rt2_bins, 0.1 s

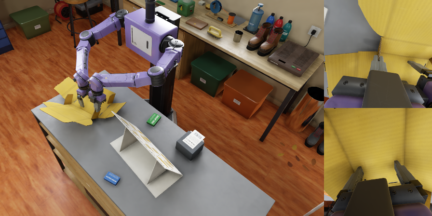R 573 -50 835, 0 0 -100, 97 24 0, 92. L 600 108 897, 19 4 -98, 22 -98 1, 3. Base. Camera 1099 1035 2065, -51 -42 -75, -69 73 6

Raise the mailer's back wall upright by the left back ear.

0 128 128 128 128 128 128 5 123 127 125 128 127 128 241 128 128 128
